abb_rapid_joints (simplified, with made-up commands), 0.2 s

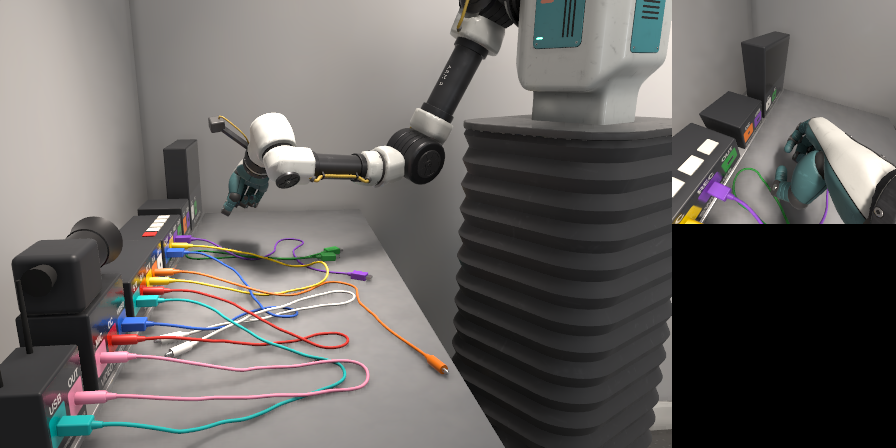R joints 16 15 82 -31 -92 124, 461 -472 859, 41 -24 -88, -51 -86 0, 11, tips 17 28 107, 17 66 108, 7 44 74, -10 40 66, -22 39 60. Torso joints 384. Base. Camera 915 535 1132, -57 -78 -26, -81 59 0
MoveAbsJ [15.8,14.6,82.1,-30.9,-92.4,124.1], v10, fine, tool0;
g_MoveTo 11.3;
Set_thumb [17.1,28.3,106.7];
Set_index [17.4,65.6,107.8];
Set_middle [6.6,43.7,74.4];
Set_ring [-10.0,39.9,66.4];
Set_little [-21.6,39.3,59.9];
Set_torso [384.1];
Set_base [0.0,0.0,0.0];

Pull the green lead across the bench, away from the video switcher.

MoveAbsJ [15.4,14.2,77.4,-31.3,-88.1,126.9], v150, fine, tool0;
g_MoveTo 11.8;
Set_index [16.9,65.5,108.2];
Set_middle [6.6,43.8,74.6];
Set_ring [-10.0,39.8,66.4];
Set_little [-21.4,39.3,59.9];
